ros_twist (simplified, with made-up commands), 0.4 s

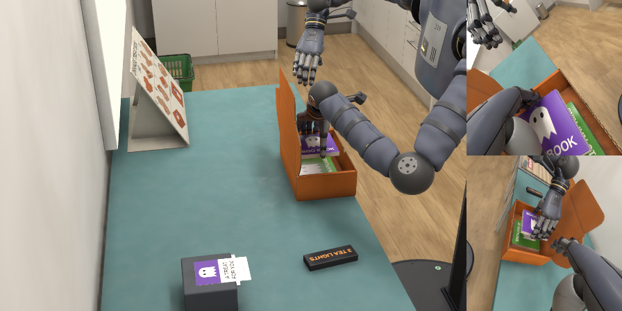R 376 -236 202, 0 0 -100, 39 92 0, 96, tips 15 -33 110, 21 125 111, 4 126 112, -12 126 108, -29 121 88. L 411 -1 100, -1 0 -100, -3 100 0, 96, tips 15 13 122, 21 -108 123, 4 -108 124, -12 -108 121, -28 -103 103. Base. Camera 738 1506 952, -5 -87 -50, -100 8 -4

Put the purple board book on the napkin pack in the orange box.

right_twist: {linear: {x: 0.000, y: 0.000, z: 0.000}, angular: {x: 0.00, y: 0.00, z: 0.00}}
right_gripper: {position: 0.096}
right_thumb: {thumb_x: 0.000, thumb_y: 0.000, thumb_z: 0.000}
right_index: {index_x: 0.000, index_y: 0.000, index_z: 0.000}
right_middle: {middle_x: 0.000, middle_y: 0.000, middle_z: 0.000}
right_ring: {ring_x: 0.000, ring_y: 0.000, ring_z: 0.000}
right_little: {little_x: 0.000, little_y: 0.000, little_z: 0.000}
left_twist: {linear: {x: -0.001, y: 0.002, z: -0.127}, angular: {x: 0.00, y: 0.00, z: -0.01}}
left_gripper: {position: 0.091}
left_thumb: {thumb_x: 0.000, thumb_y: 0.000, thumb_z: 0.000}
left_index: {index_x: 0.000, index_y: 0.003, index_z: 0.001}
left_middle: {middle_x: 0.000, middle_y: 0.000, middle_z: 0.000}
left_ring: {ring_x: 0.000, ring_y: 0.000, ring_z: 0.000}
left_little: {little_x: 0.000, little_y: 0.000, little_z: 0.000}
cmd_vel: {linear: {x: 0.000, y: 0.000}, angular: {z: 0.000}}
